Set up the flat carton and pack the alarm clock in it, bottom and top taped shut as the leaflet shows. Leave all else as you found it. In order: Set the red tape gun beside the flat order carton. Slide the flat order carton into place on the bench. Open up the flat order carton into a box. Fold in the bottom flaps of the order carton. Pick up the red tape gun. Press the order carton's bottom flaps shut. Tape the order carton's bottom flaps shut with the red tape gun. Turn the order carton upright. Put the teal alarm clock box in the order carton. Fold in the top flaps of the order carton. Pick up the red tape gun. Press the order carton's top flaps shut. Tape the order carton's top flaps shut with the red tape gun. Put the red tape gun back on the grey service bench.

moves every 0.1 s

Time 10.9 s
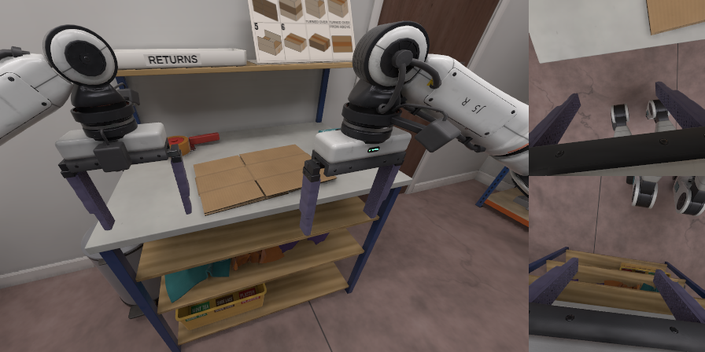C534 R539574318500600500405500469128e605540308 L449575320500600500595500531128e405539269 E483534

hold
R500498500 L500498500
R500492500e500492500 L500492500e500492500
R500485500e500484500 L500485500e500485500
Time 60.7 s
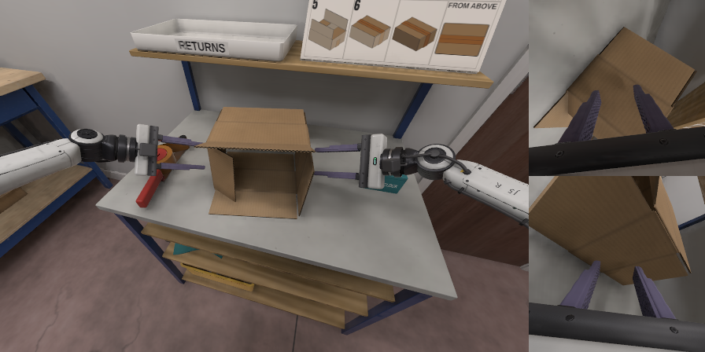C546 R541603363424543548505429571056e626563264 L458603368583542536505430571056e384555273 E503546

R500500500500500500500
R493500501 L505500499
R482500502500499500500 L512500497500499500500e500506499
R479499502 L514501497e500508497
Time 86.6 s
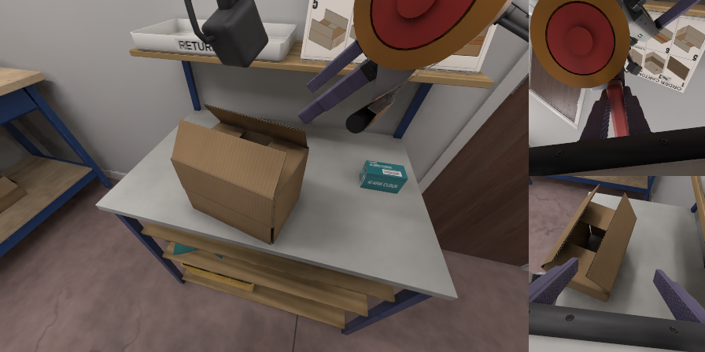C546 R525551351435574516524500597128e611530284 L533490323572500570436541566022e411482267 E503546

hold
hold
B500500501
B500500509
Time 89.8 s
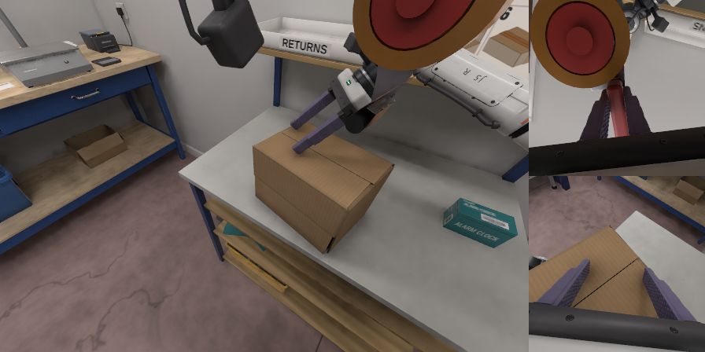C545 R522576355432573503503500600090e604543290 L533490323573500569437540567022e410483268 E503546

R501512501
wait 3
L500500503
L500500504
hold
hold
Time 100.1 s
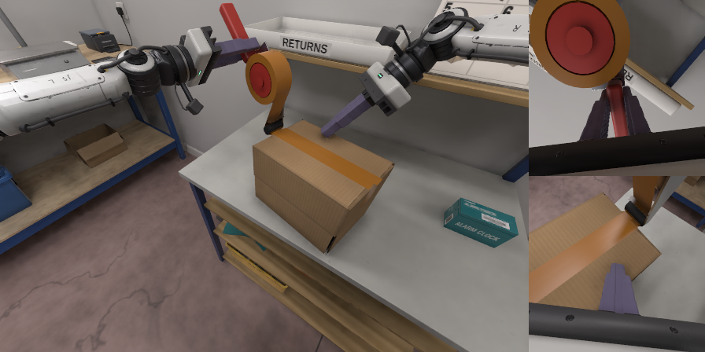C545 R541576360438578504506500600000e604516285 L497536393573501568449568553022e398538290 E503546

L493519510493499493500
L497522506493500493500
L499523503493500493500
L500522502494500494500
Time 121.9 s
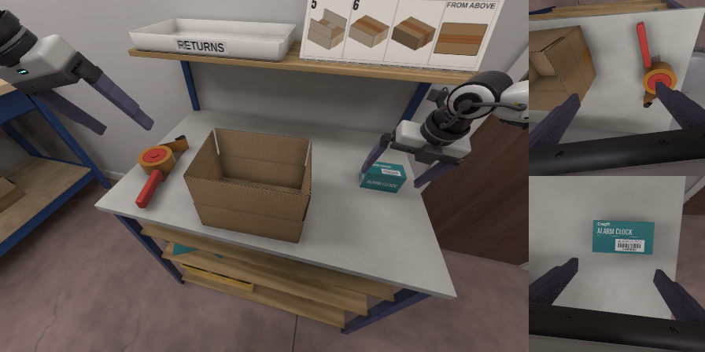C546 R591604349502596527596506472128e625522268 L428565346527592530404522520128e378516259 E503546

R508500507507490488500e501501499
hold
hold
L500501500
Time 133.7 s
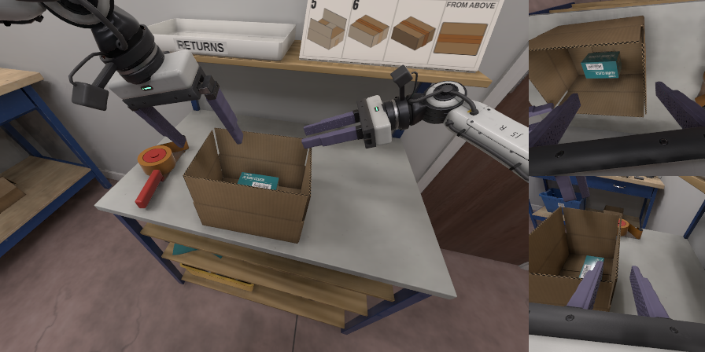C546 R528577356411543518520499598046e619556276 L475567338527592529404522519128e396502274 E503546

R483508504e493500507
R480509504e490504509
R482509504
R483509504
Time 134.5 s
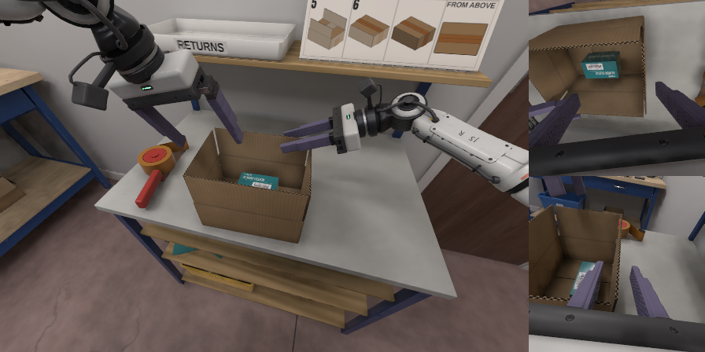C546 R516582359411542518520499598046e613559281 L475567338527592529404522519128e396502274 E503546

R500500500500500500477
R500500500
hold
hold
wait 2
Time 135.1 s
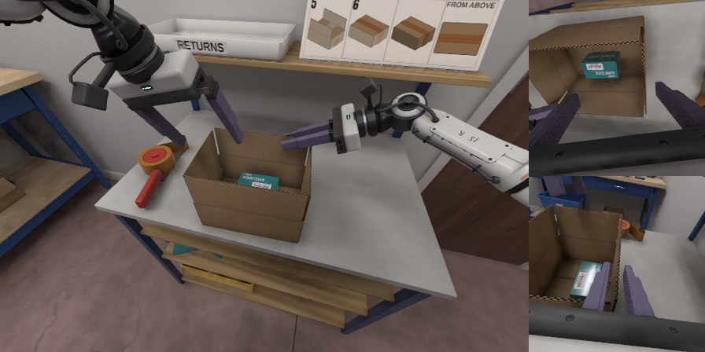C546 R516582359411542518520499598023e613559281 L475567338527592529404522519128e396502274 E503546

R500500500500500500477
hold
hold
hold
hold
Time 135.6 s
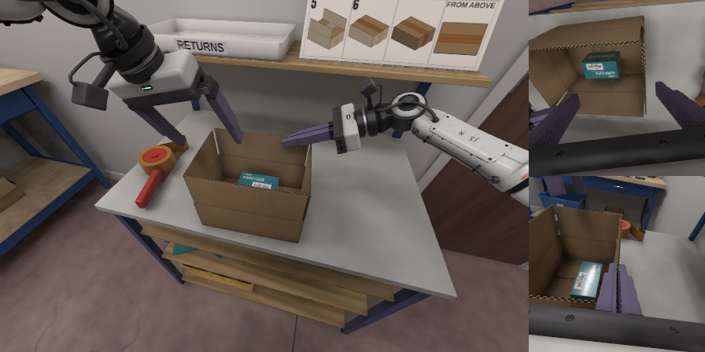C546 R516582359411542518520499598003e613559281 L475567338527592529404522519128e396502274 E503546

hold
R501500504494500501500 L501515500
R502500508489500502500 L502530500
R502501509486500503500 L506532499
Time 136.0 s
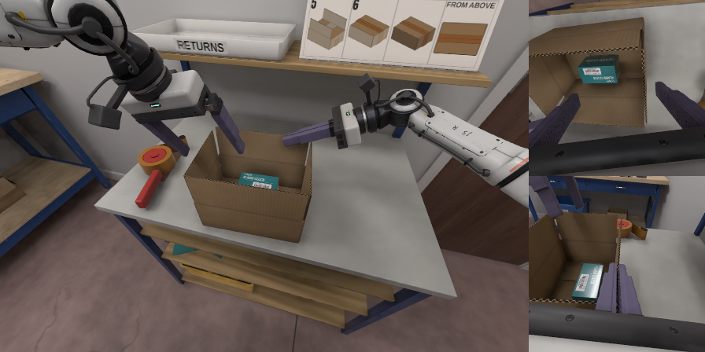C546 R516583361410542513519511598003e610558283 L476575338527592529404522519128e396504276 E503546

R502501509487501503500 L513524497500500499500
R501501505492501501500 L523513495500500498500
L530504494500500497500
L534503493499500495500e517495511
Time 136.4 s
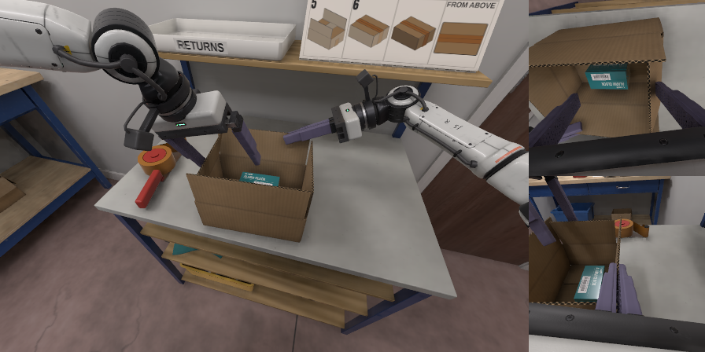C546 R517583362409541509518520596003e605558286 L484581336529591529405524519128e400504281 E503546

L536508492499500493500
L533515493499500493500
L527521494
L516526497500501499500
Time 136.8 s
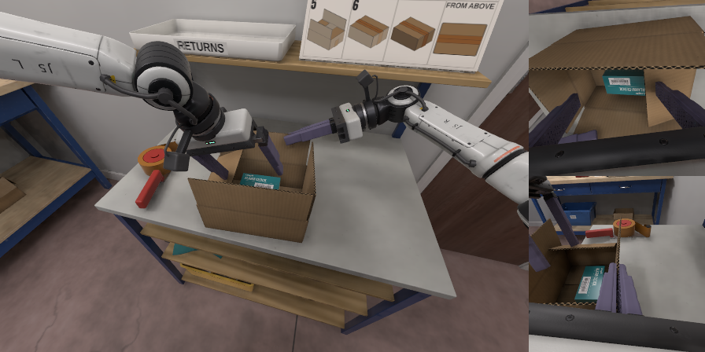C545 R517583362409541508517520597003e605558287 L497587334534590528406530518128e408505286 E503546

L507530499500501501500
L501532500500500502500
R499501502499502500500 L498530500501500503500e512504508
L499519499500500502500
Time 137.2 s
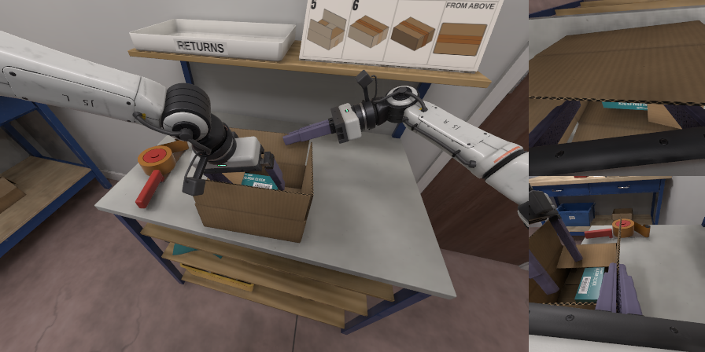C545 R517583362409541508518520596003e605558286 L498599334531590529405526520128e413507291 E503546

L499502499
L498482500499499501500
L497463500500499503500
L496453500501500504500
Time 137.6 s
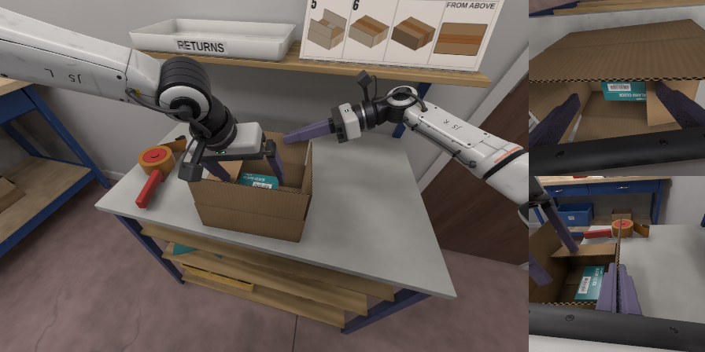C545 R517583362409541509519520596003e605558286 L498589334527592530404522519128e414503289 E503546

R500500501499501500500 L498453500501500505500
L506459500501500508500
L515467498502500512500e536474496
L523474496503500515500e551474497
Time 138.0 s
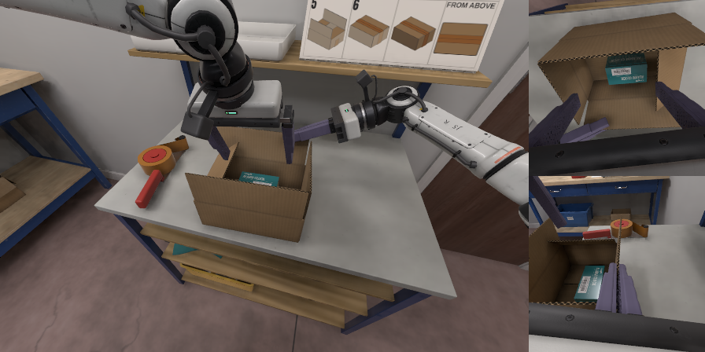C546 R517583363409541510519520596003e605558286 L501572333513594532402507520128e421493285 E503546

L528479494503500516500e560479498
L533487493504500517500
L535495492504500517500
L528508494503500512500
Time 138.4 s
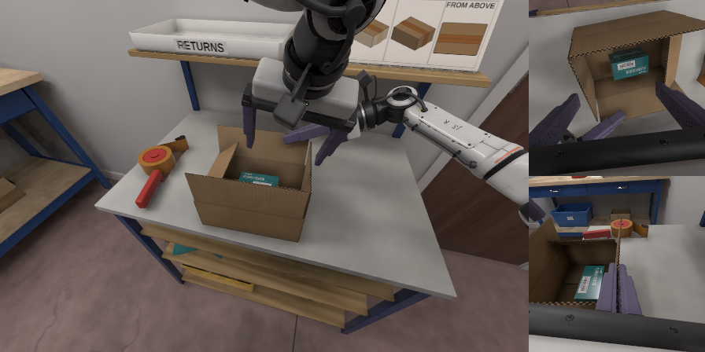C546 R517583363409541510519520596003e605558286 L514568330492593536403484519128e449487284 E503546

L517520497502500507500
L505529500
L496530501
L483519503500500501500
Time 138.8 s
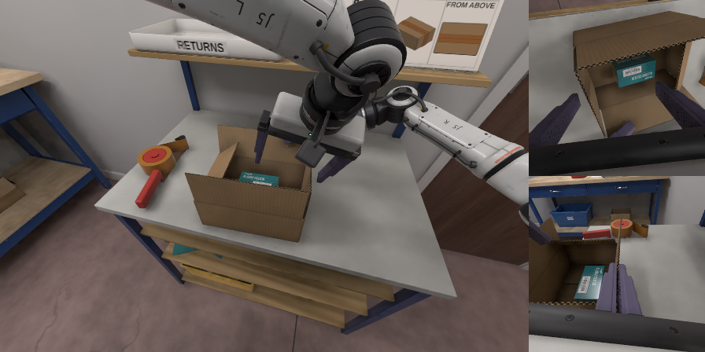C546 R517583363409541510519520596003e605558286 L516580330486592538405477519128e459491286 E503546

L472506506
L466503507501500504500
R500500499 L465507508502500506500
L466513508501500507500
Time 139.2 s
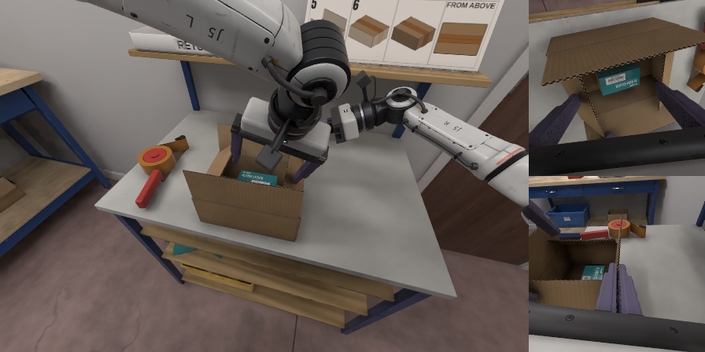C546 R516583363410541512522520596003e606558286 L505582332482590539406473519128e451490287 E503546

L469518508501500505500e490501502
L476522506500500499500
L483523504498500493494
L491525502497499488500
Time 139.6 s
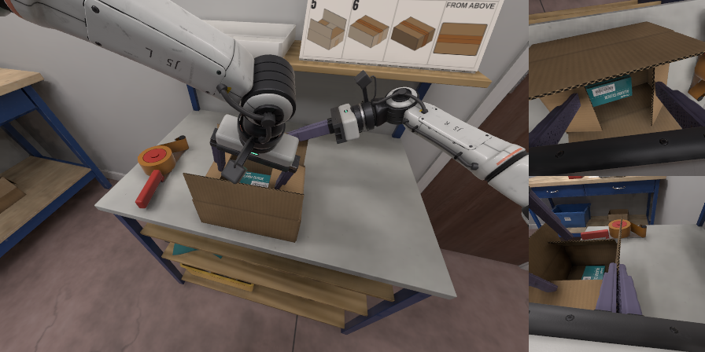C546 R516583363410541511521520596003e606558286 L495591335487592538404478520128e443492288 E503546

R502500498500498500500 L498525500497499486480
R501500494506498498500 L504525498497500486500
R500499490513498497500 L508524498497500487500
R499500488517498496500 L507516498498500492500
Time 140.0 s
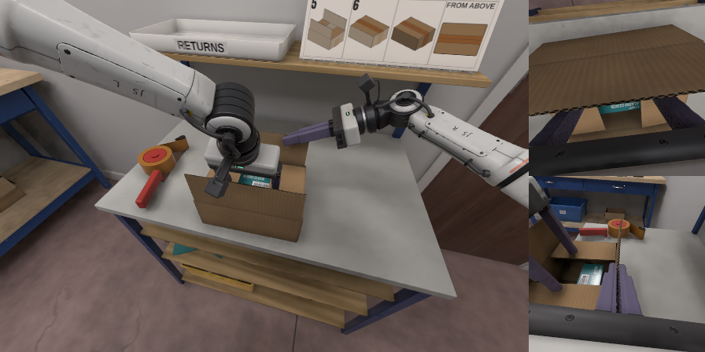C545 R516583360411542517521505598003e610558283 L496600334506594534402499519108e432498292 E503546

R498500487517498496500
R497501487517499496500
R497502488517499496500
R497503488517499496500
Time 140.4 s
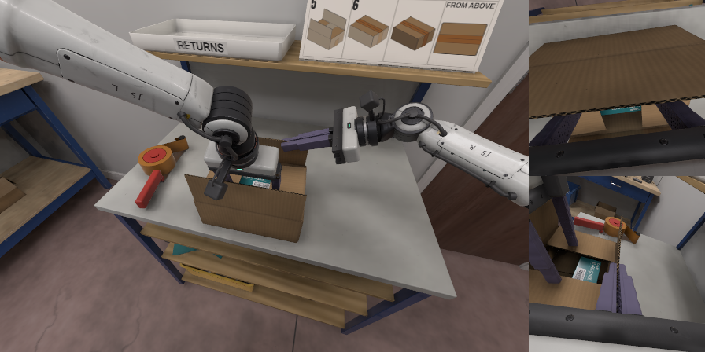C546 R515583356413541527521481596003e617560276 L496601334506594534402499520108e431499292 E503546

R497503489516499496500
R498502492510498498500
hold
hold
hold
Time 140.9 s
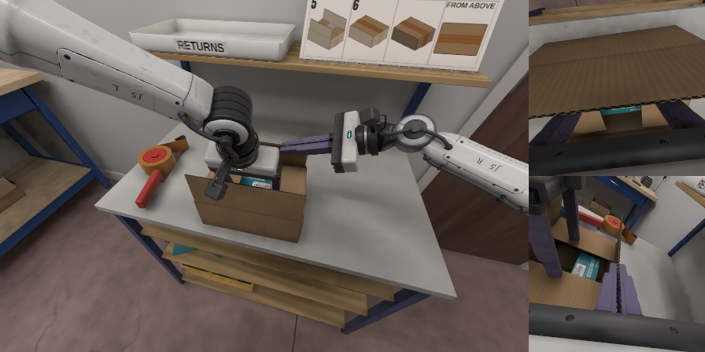C546 R515584353414540533519466592003e621561273 L497601334506594534402500520108e431499292 E503546

R498502494507499498500
R497505490515499497500
R497506488518499496500
R497507489518499496500
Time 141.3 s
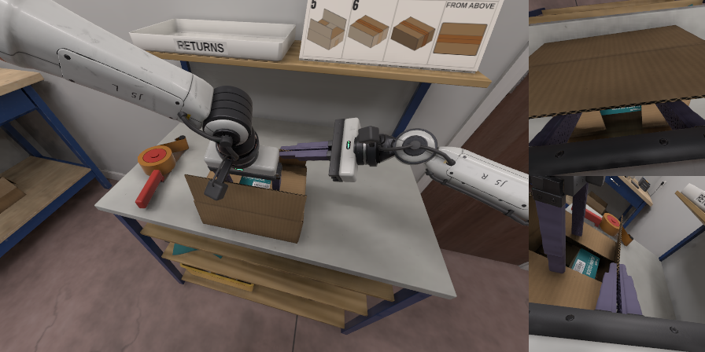C545 R515585351416537539518452586003e623562269 L496601334506594534402499520108e431499292 E503546

R497507490517498496500
R497508490517498496500e505503491
R497509491518499496500
R497510491518499496500
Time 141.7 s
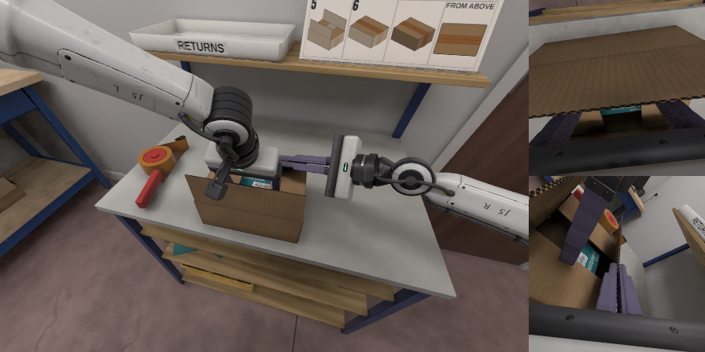C545 R514588346418529549514427567003e626562264 L497601334506594534402500520108e431499292 E503546

R497510492517499496500
R498510493517499496500
R498511493517498496500
R497512493518499497500 L501499500
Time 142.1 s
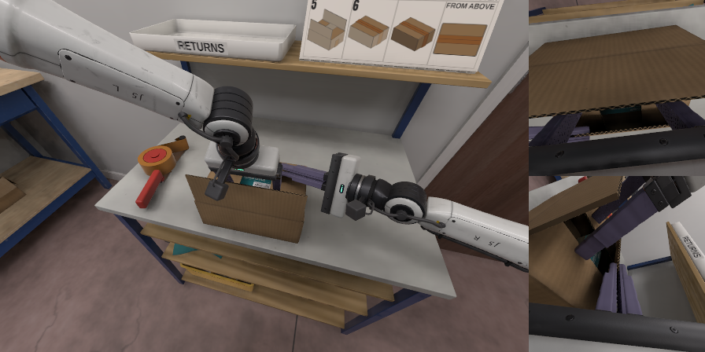C545 R513592344419521555510413548003e626569260 L497601334507594534402500520108e431499292 E503546

R497512494518499497500 L500482500
R497511495516499497500 L500463500
L500453501e490482484
R499501499501500500500 L500453498499500500490e491483484
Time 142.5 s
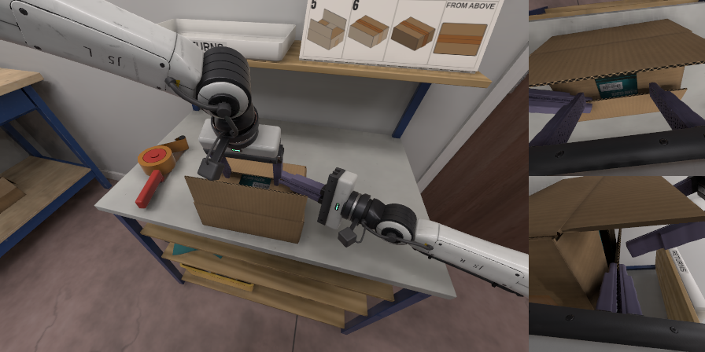C546 R513596341419511558505403525003e625576256 L497588334507594534402500519108e428494288 E503546

R500499501498500501500 L499461488495500501500
R500499501497500501500 L496471476491500502473
R500498501497500501500 L494481463488500503500
R500499501497500501500 L493488455486500503470
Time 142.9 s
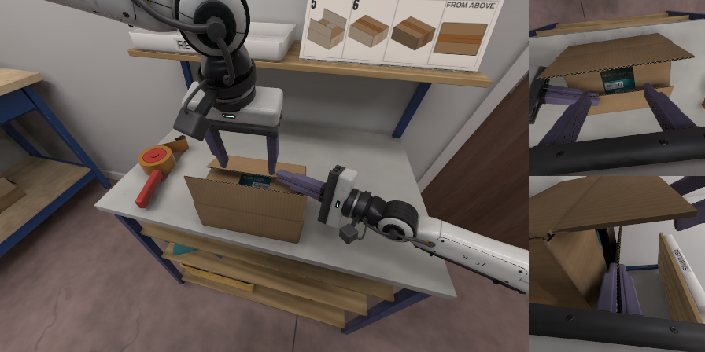C546 R513595342419513557506405529003e625575257 L495574324505597523402500520081e424489283 E503546

R500499501497500501500 L494499458486500503500
R500499501497500501500 L495511467488500502500
R500499501497500501500 L497529481493500502500e503507507
R500499501497500501500 L499538495498500501500e507509510
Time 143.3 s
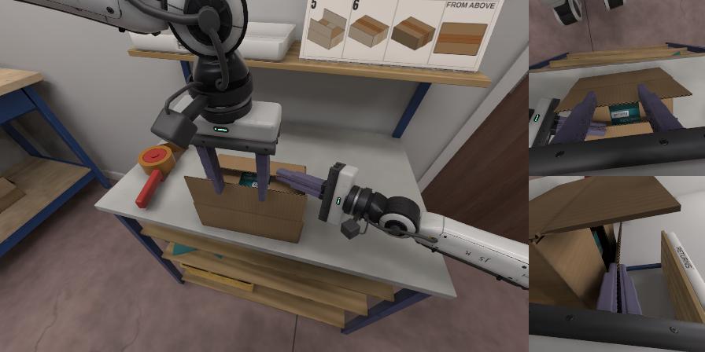C546 R513594342419514557507406533003e626573258 L493576310502600508402500520070e423491284 E503546

R500499501 L503526514502500500500e508508510
R500498501497500501500 L506509528505500499500e507505507
R501495503491500502500 L506503529506500498500e505503504
R501491505485500503500 L505504525507500498500
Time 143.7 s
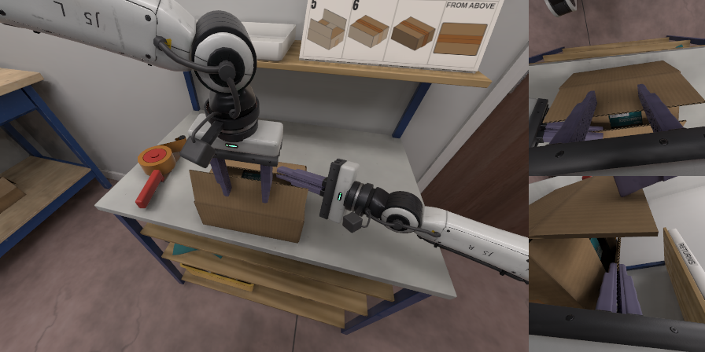C545 R513593343419518556508409541003e626570259 L495586318502599512402500520070e426493287 E503546

R500490504482500504500 L504508523507499498500
R499490504481499504500 L504512523508499498500
R499490505481499504500 L504517522508499499500
R499491505482499504500 L504520519508499499500
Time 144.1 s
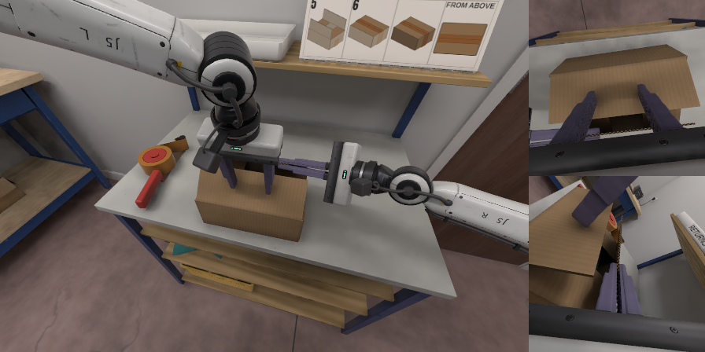C545 R514589346418528550514425565003e626563264 L497590326505597522402500520070e428495289 E503546

R499494503486499503500 L502521514508500499500
R499496501491499502500 L501520510507500499500
R498498499 L500517506506499499500
R498499498498499500500 L500510502504499499500
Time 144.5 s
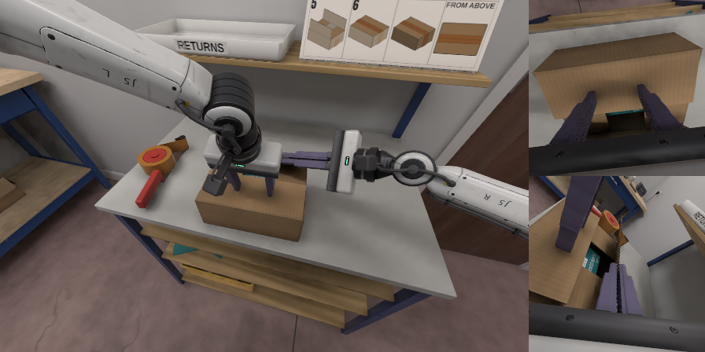C545 R514587348417532545516435574003e625562266 L498597330507595531402500520070e431496290 E503546

L498490494499500501500
L495469484494500502500
L492460478491499502500
L490462477491500502500
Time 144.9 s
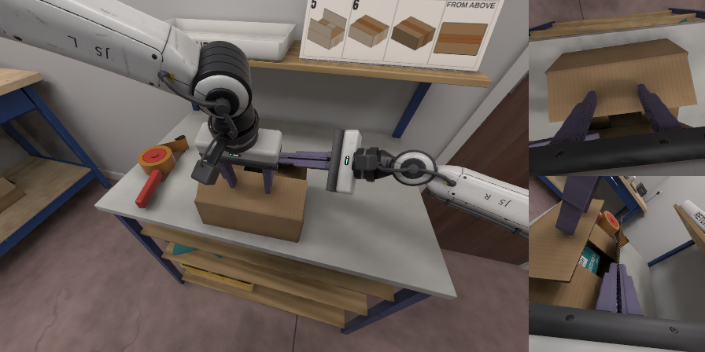C546 R514587347417532545516435575003e625562266 L496588325505596526402500520070e427493287 E503546

L487469476492500502500e484489485
L485477475493500502500e484491486
L490487483495500501500e489496492
L496495494
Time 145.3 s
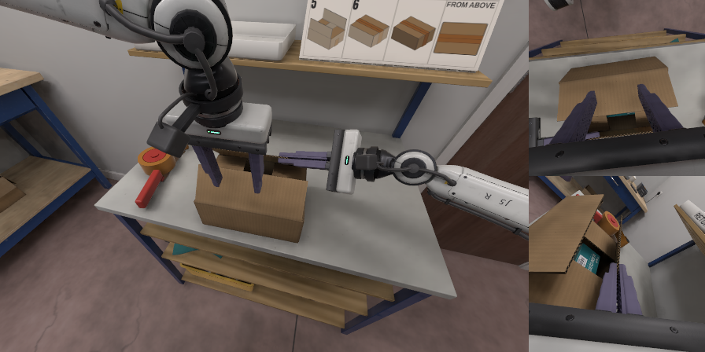C545 R514587347416532545515436575003e625562266 L491577316503599517402500520070e420489281 E503546

hold
hold
R497502501500504499500 L477500506498498500503
R493502500500507499500 L455501512496496500495
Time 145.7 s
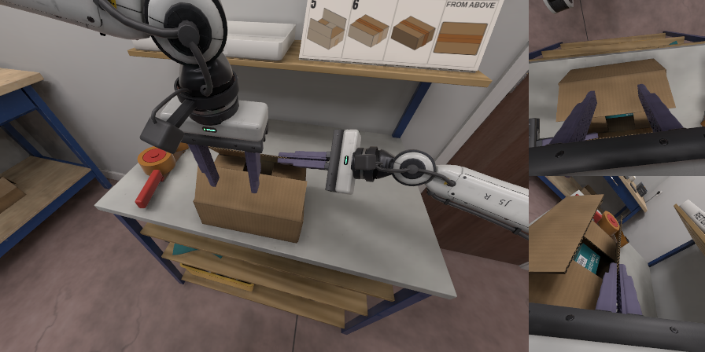C545 R513587348418532547517435574003e625561267 L487577317503599515402500519070e417490281 E503546

R490503497499507499500 L446503515496496500500
R490501497498507500500e496507502 L449504515496496501489
R490502497498507500500e492519501 L450506517496495501500
R490501499499508500500e489526500 L449508520496495501487
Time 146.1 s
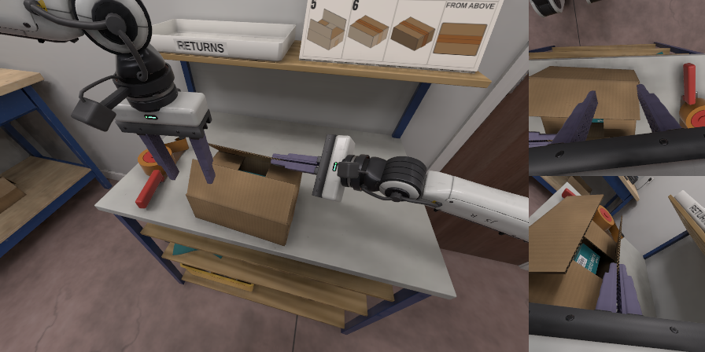C545 R509587346423532555525436572003e623563268 L464579323502600509401501512062e401497276 E503546

R490502500500509499500e487528500 L450512522495495501500
R492501501500509500540e486526500 L453514524495495502500e483527503
R496501501499506500540e491516500 L456518526496495502500e487528507
R499500501499502500540e496506500 L458521529497496501500
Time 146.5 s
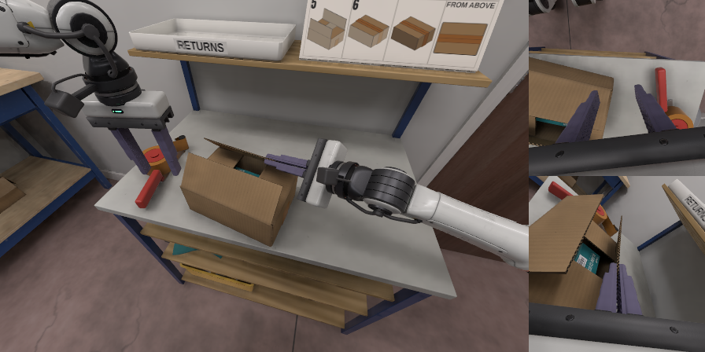C546 R506587346430532564534435569004e619573267 L443585333501600502400501505060e393508276 E503546

R501500500500500500540e501500499 L461524531
R503498498500500500524e503498498 L464526533500499501500e499523511
R513494488 L467528534e502525514
R524489478500500500511 L470530535
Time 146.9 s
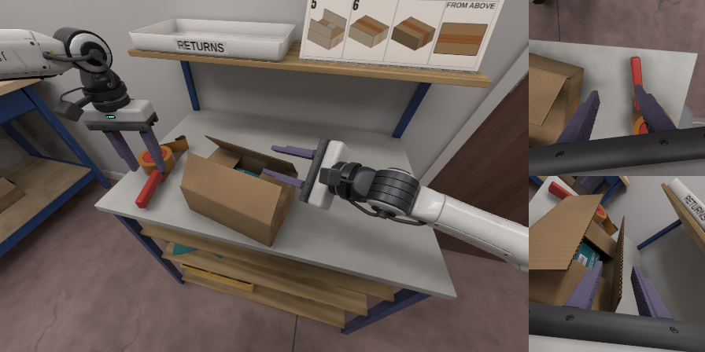C546 R509586344431532564534436569050e621573265 L427596347500600499400500502060e393517281 E503546

R529486472 L474532534
R529485474499499500516 L477534531
R523480493493499499500 L486523520
R515474516487499498518 L496508509
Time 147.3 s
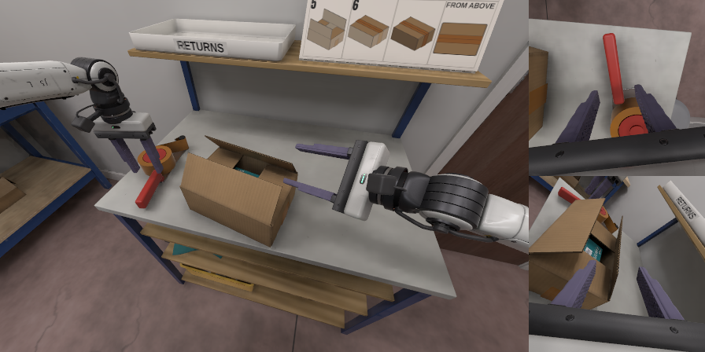C546 R520580335431534564533437570070e632562255 L417609358500600499400500502060e398526288 E503546

R511469529483499498500
R510467530481499497523
R512469520479498497500
R515473507477498497519
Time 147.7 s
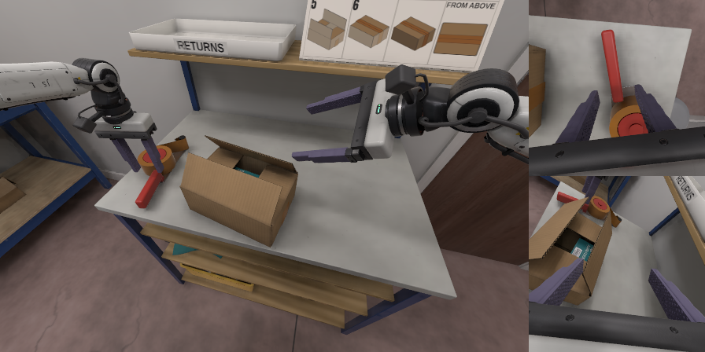C546 R525567346432552552530456584111e628548267 L417609359500600500400500503060e398526288 E503546

R518481491475498497500
R519488480475498496500
R521490480478498496500
R522488487482499497500
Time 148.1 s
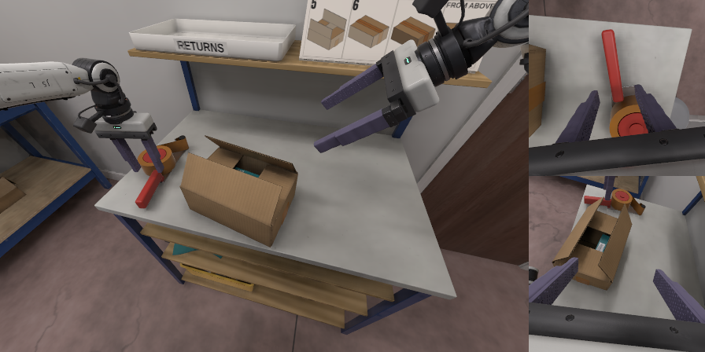C546 R533559342434570527525487596128e624540273 L417609359500600500400500502060e398526288 E503546

R515491493489500498500
R506497498496500499500
hold
hold
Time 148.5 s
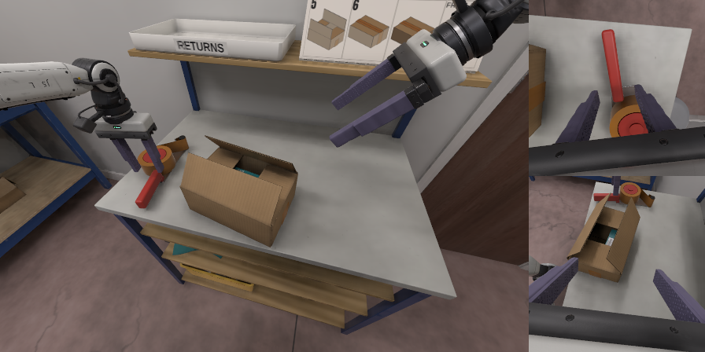C546 R538556340435574516524500597128e623538274 L417609359500600500400500502060e398526288 E503546

hold
hold
R500500500 L500515499
L500528499500500500503
L500530499
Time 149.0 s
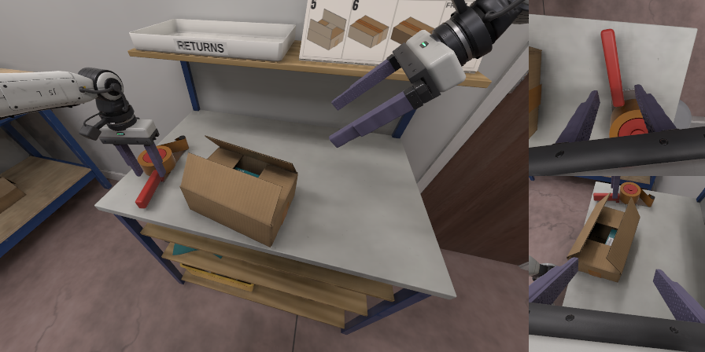C546 R538556340435574516524500597128e623538274 L417615359500600500400500502060e398529289 E503546

L500523500500500500496
L500520500
L500519500
L500512500
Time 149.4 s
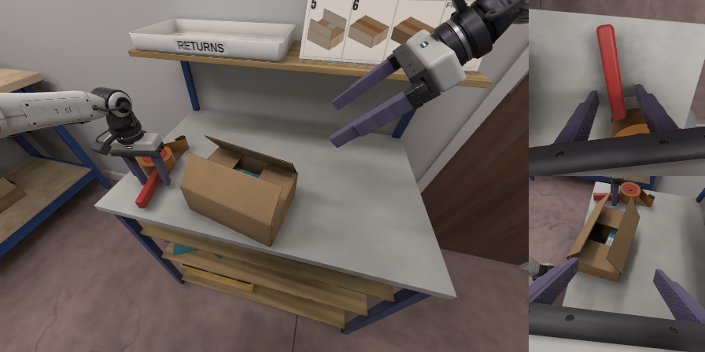C546 R538556340435574516524500597128e623538274 L417625359500600500400500502063e399533290 E503546

hold
hold
L500500500500500500478
hold
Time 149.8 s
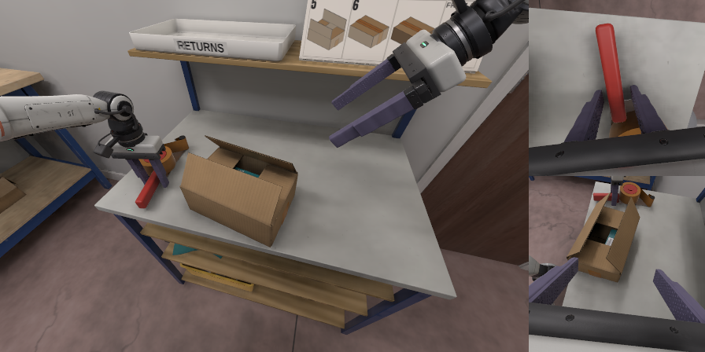C546 R538556340435574517524500597128e623538274 L417626359500600500400500502035e399534290 E503546

L500500500
hold
L500500500500500500466
hold
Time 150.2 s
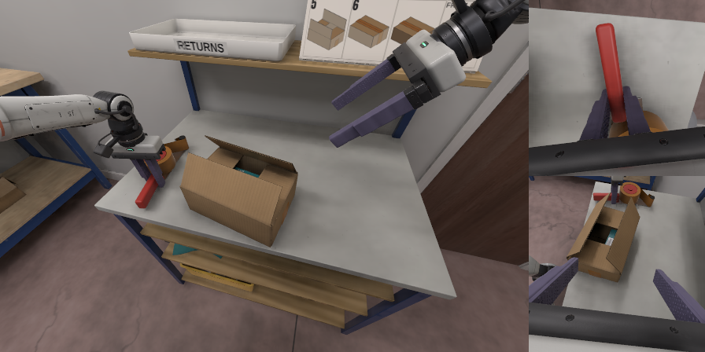C546 R538556340435574516524500597128e623538274 L417626359500600500400500502022e399534290 E503546

hold
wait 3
R486517511 L500491500
R473534521 L500481500
R468541525 L500469503
